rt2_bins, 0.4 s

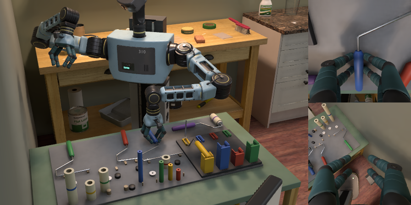R 382 -263 341, 53 -3 -85, -5 -100 0, 37, tips 19 -27 131, 19 27 131, -19 27 131, -19 -27 131. L 397 162 24, 1 -1 -100, 57 -82 1, 16, tips 19 13 129, 19 -19 130, -19 -18 130, -19 14 130. Base. Camera 1761 555 950, -85 -24 -46, -27 96 -1

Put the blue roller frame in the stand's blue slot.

0 128 128 128 128 128 128 170 128 128 128 128 128 128 128 128 128 128 128 128 128 131 180 128 128 136 252 128 129 129 128 126 129 128 126 129 128 130 129 128 128 128
